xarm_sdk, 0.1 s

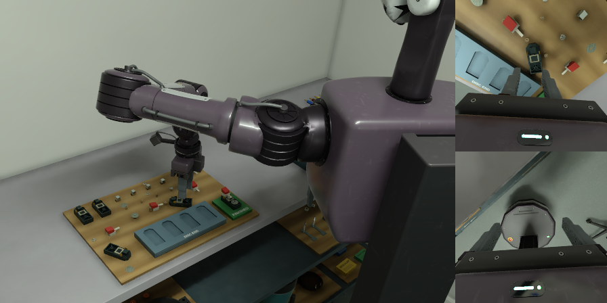R 370 -58 41, 0 0 -100, 0 -100 0, 110. L 404 355 69, 0 0 -100, 90 -43 -1, 38. Base. Camera -682 472 888, 83 -17 -53, -15 -99 8
right.set_servo_cartesian([369.6, -58.2, 41.5, 179.9, 0.1, 0.0])
right.set_gripper_position(850)
left.set_servo_cartesian([403.7, 354.9, 69.5, -179.7, -0.1, 64.7])
left.set_gripper_position(292)
base.move(0.0, 0.0, 0.0)

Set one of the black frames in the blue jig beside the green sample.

right.set_servo_cartesian([369.3, -58.1, 41.3, 180.0, 0.0, 0.0])
left.set_servo_cartesian([410.7, 351.7, 55.6, -179.9, 0.1, 75.5])
base.move(0.1, 0.0, 0.0)
